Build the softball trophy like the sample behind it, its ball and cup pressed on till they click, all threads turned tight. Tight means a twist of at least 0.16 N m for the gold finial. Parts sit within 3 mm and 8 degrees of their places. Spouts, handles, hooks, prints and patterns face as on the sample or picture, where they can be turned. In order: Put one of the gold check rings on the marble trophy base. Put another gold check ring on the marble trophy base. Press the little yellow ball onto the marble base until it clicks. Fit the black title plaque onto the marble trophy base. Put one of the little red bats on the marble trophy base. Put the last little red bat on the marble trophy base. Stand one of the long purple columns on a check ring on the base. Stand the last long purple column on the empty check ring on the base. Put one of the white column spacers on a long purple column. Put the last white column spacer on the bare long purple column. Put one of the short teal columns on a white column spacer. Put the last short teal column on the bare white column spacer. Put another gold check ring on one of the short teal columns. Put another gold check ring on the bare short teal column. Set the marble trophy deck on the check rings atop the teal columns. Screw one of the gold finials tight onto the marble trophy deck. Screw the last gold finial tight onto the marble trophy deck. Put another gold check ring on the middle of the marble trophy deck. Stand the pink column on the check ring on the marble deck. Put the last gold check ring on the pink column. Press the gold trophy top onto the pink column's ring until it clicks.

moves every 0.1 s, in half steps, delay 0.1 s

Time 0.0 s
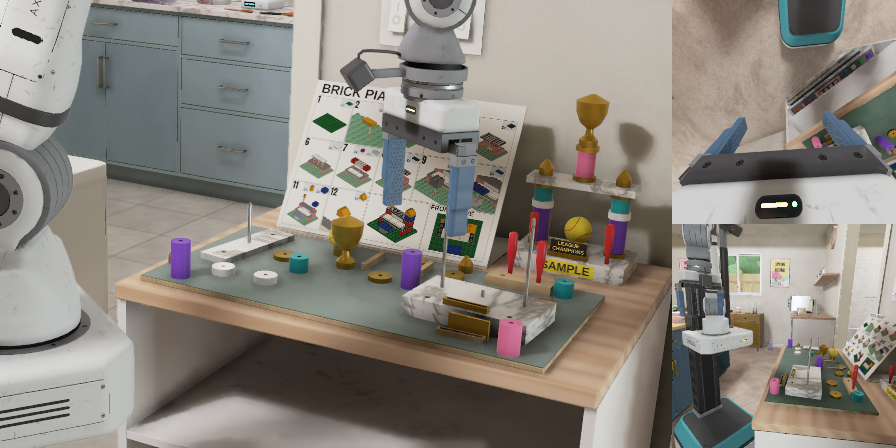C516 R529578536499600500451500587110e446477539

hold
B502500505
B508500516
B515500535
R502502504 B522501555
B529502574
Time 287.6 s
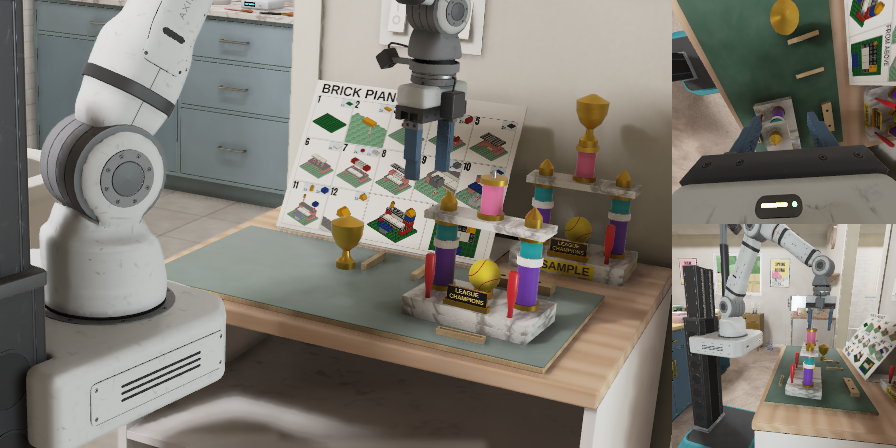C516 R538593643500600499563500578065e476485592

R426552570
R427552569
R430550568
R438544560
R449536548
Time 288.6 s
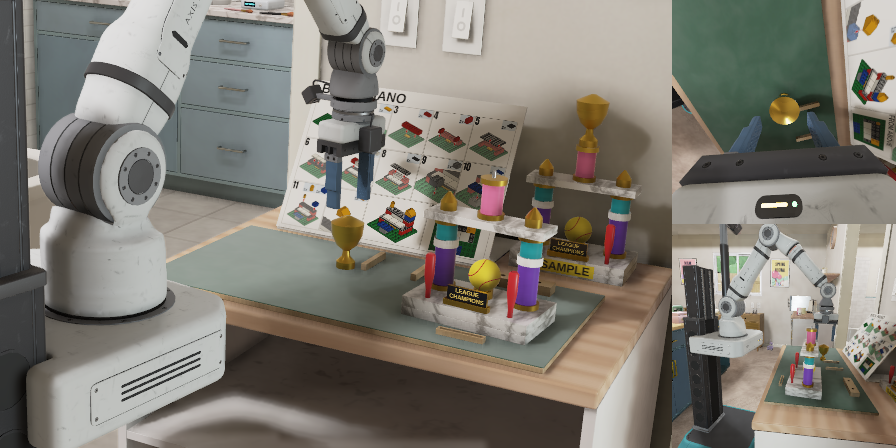C516 R513610667500600500562500578065e472490609

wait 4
R500512500
R503526500
R503542500
R500548500
R499540499
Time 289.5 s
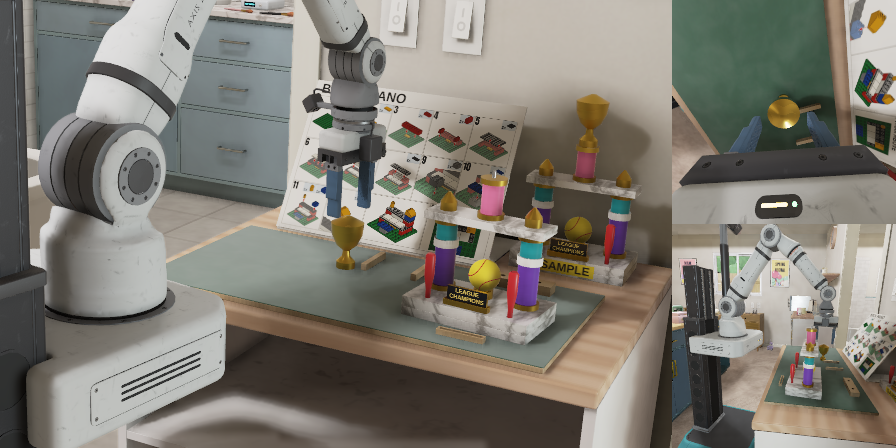C516 R514615667500600500562500578065e473492611

R500526500
hold
hold
hold
R500500500
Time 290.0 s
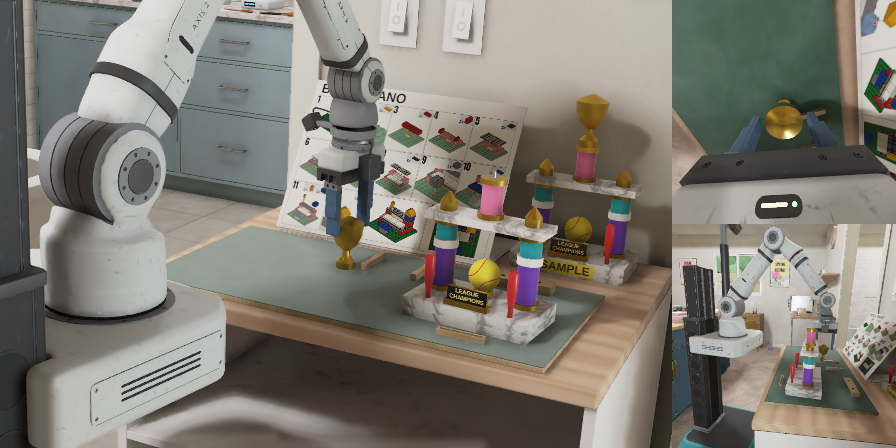C516 R513621667500600500562500578065e475495614

hold
R500500500500500500475
hold
hold
hold
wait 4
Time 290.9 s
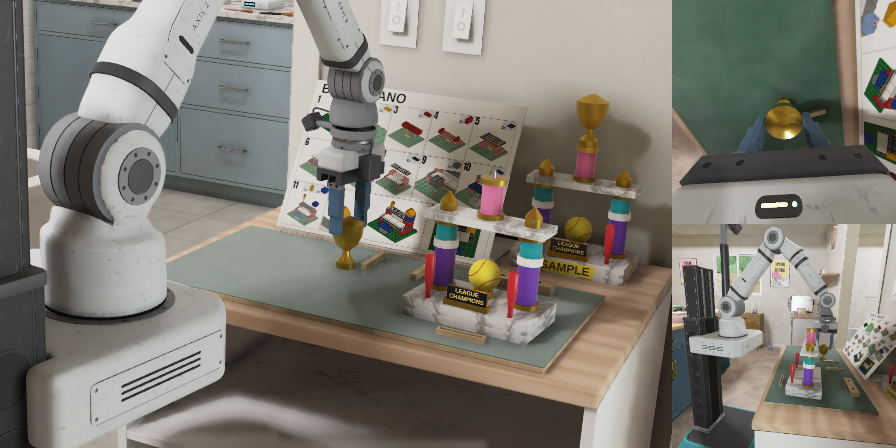C516 R513621667500600500562500578051e475495614

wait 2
R500486500
R500470500
R504444496
R508422488
R522408477
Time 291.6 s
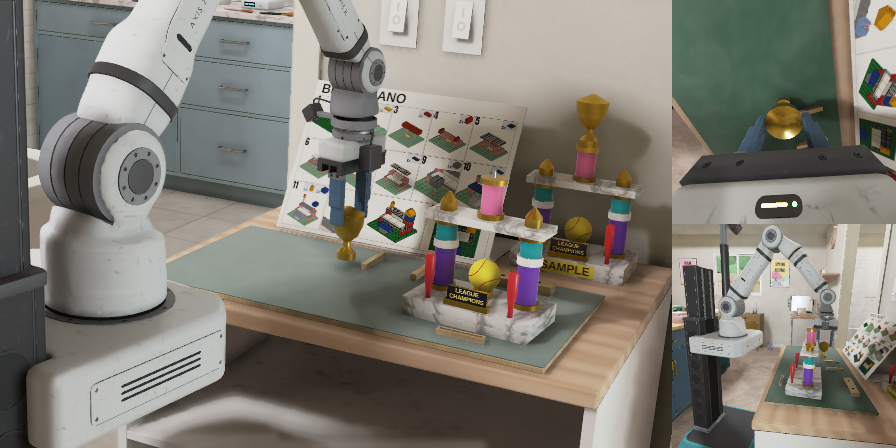C516 R514616667500600500562500578050e474493611

R536404465
R548408455
R554414449
R556422443
R561426442
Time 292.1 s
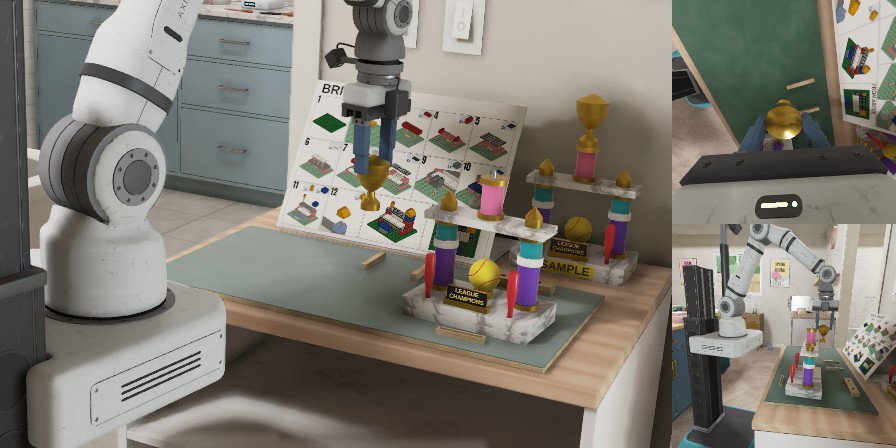C516 R523593658500600500562500578050e470485598

R563428439
R566432436
R568436434
R569440433
R572442433
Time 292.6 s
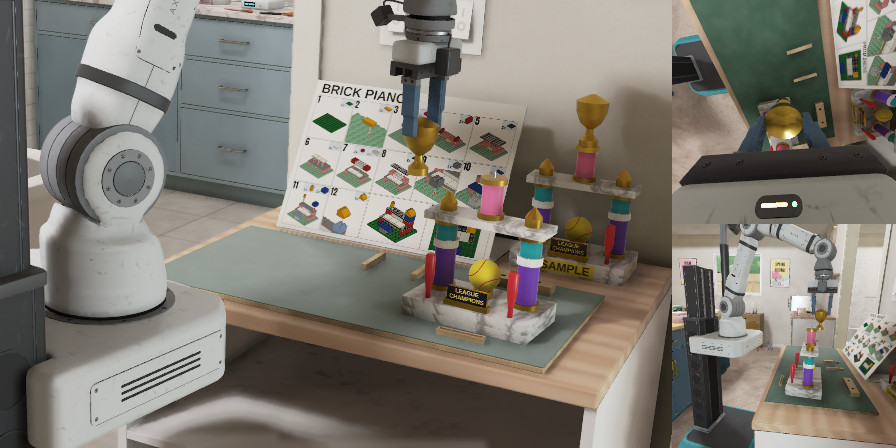C516 R539575642499600500562500578050e471482588

R573446431499502499500
R572452433
R568460434
R559474443
R547488453
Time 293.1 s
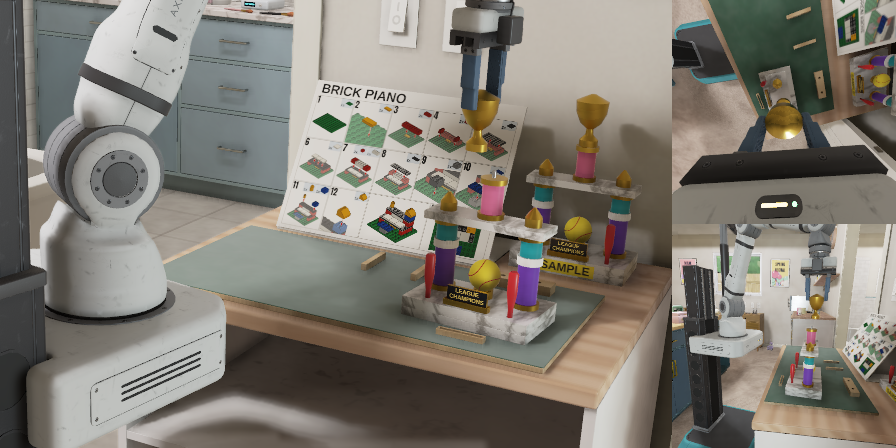C516 R557562625500600500563500578050e476482582

R530502471
R517508485
R505508494
hold
hold
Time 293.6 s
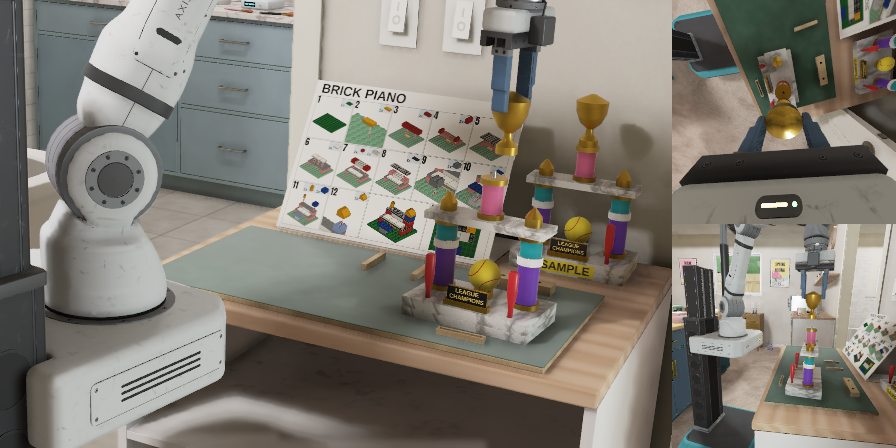C516 R564562618500600500563500578050e480484581

hold
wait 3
R492504506
R486510512
R483518512
R488522510
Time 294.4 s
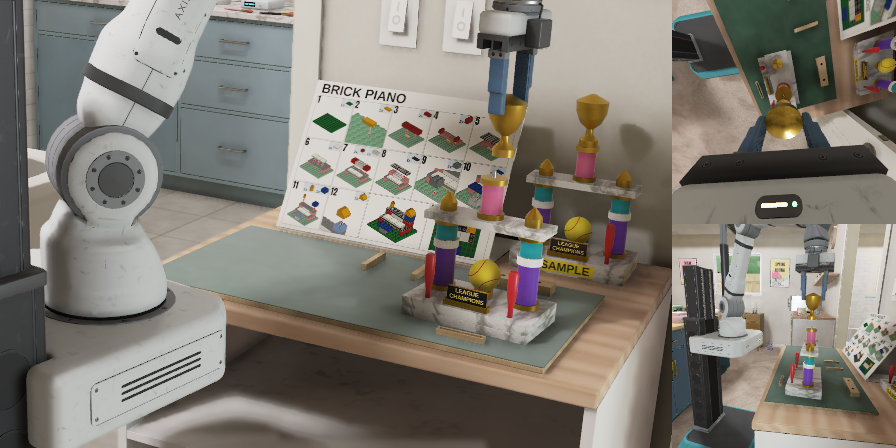C516 R562563619500600500563500578050e479483581

R493522504
R499518501
R500516500
R500516500
R500516500
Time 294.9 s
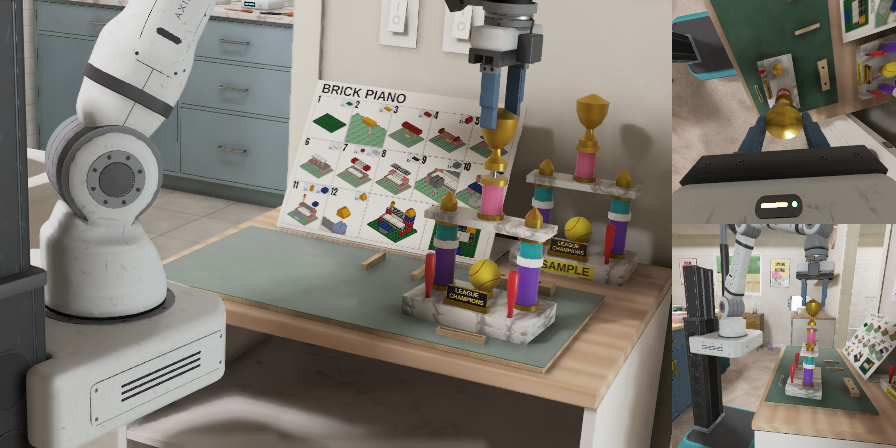C516 R561569620500600500563500578050e479484582

R500514500
hold
hold
R499508499
R499512499
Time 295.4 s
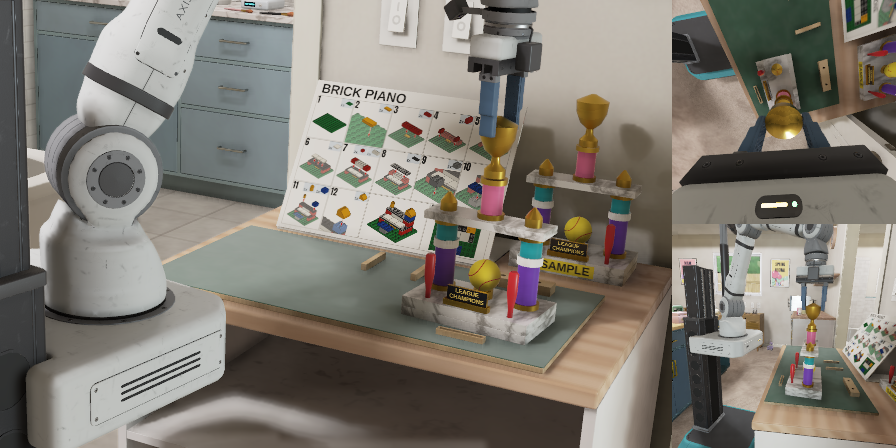C516 R561571620500600500563500578050e480484582

R500516500
R500520500
R500524500
R500526500
R500528500
hold
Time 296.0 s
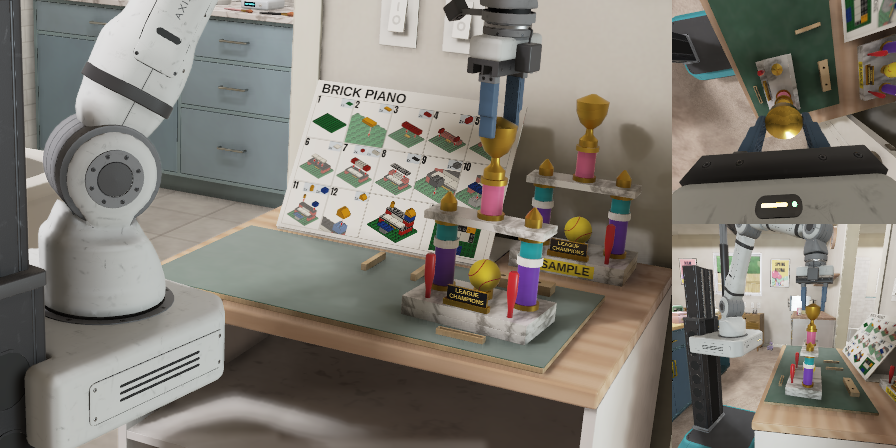C516 R561571620500600500563500578050e480484582

hold
R500520500
R500514500
R500506500
R500500500
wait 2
R500500500500500500512
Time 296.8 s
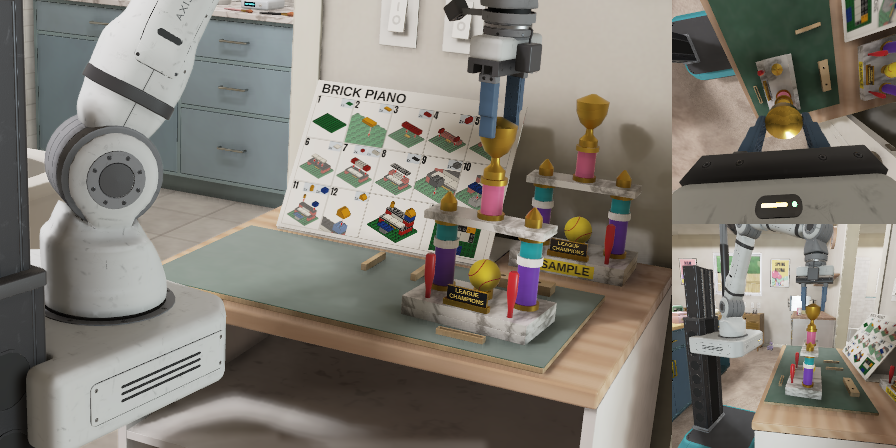C516 R561571620500600500563500578050e480484582

hold
hold
hold
hold
hold
R500486500500500500518
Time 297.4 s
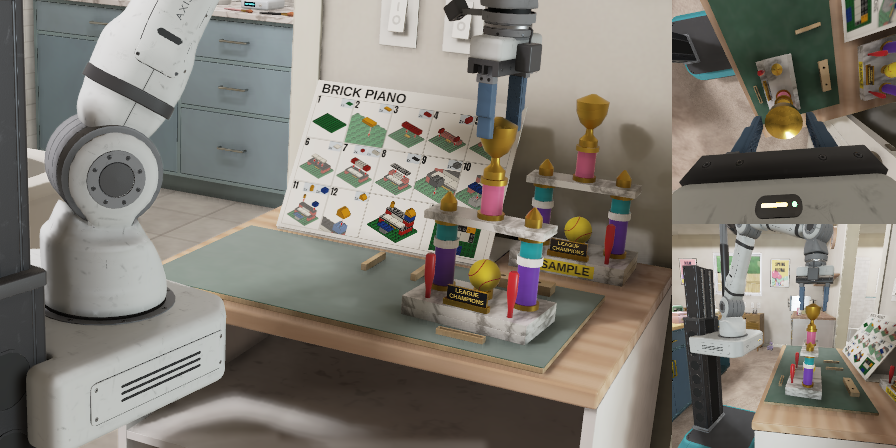C516 R561571620500600500563500578062e480484582

R499470499
R497452497
R491446495
R474448487
R451456473
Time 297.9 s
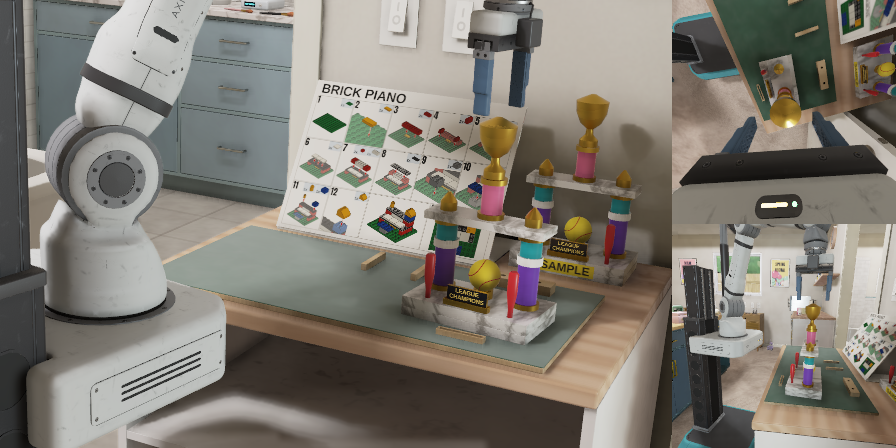C516 R560562619500600500563500578080e477483581

R424468458
R408480449
R411492452
R425498460
R448502473
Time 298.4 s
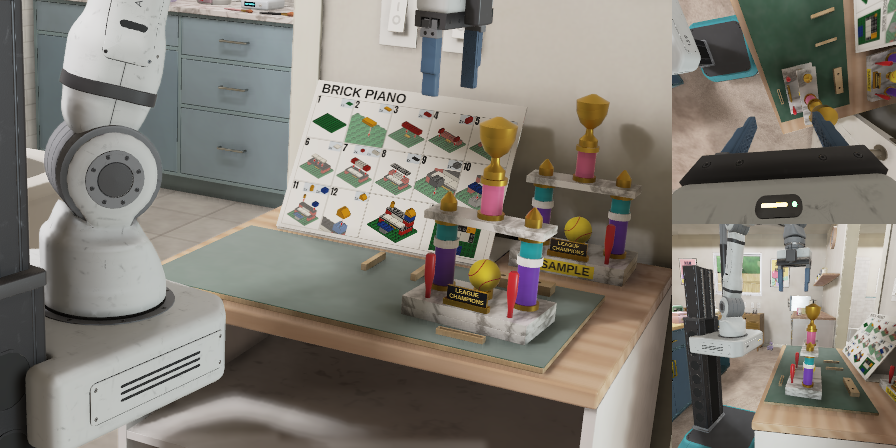C516 R540556609501600500563499578080e459476572

R467502483
R484502491
hold
R500500500
hold
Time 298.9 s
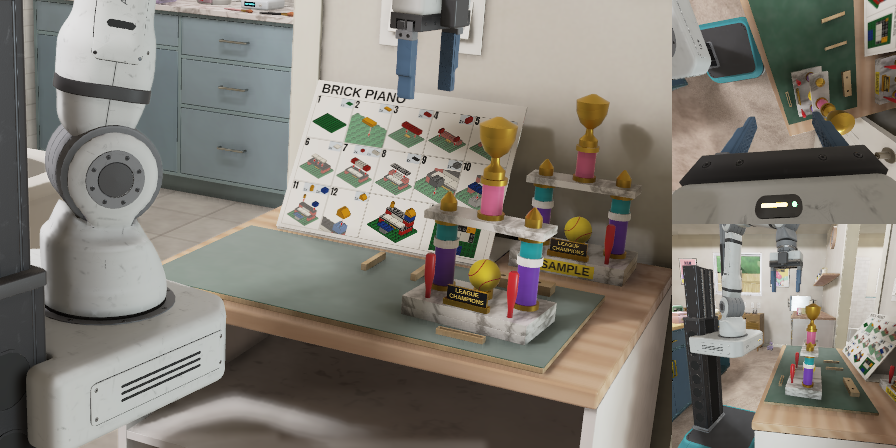C516 R534556606500600500563500578080e451474568

hold
hold
hold
hold
hold
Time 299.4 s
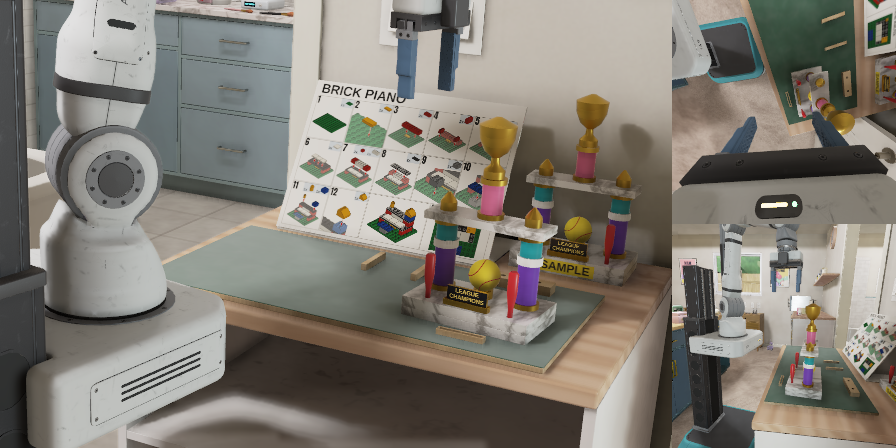C516 R534556606500600500563500578080e451474568

hold
hold
hold
hold
hold
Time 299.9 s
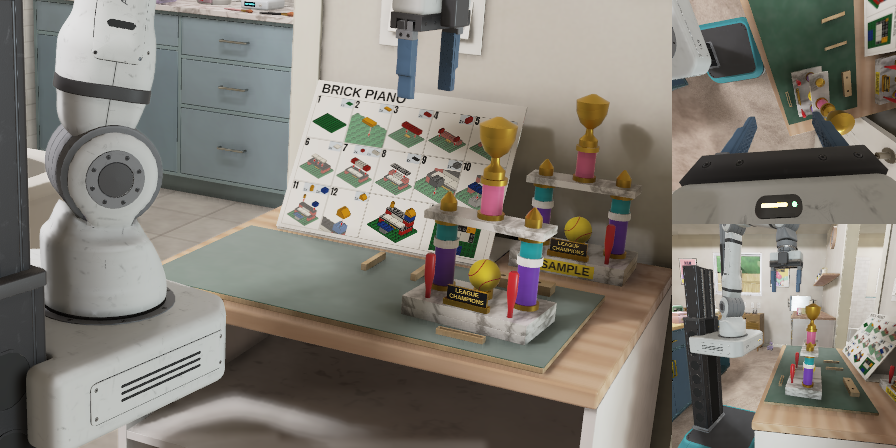C516 R534556606500600500563500578080e451474568

done
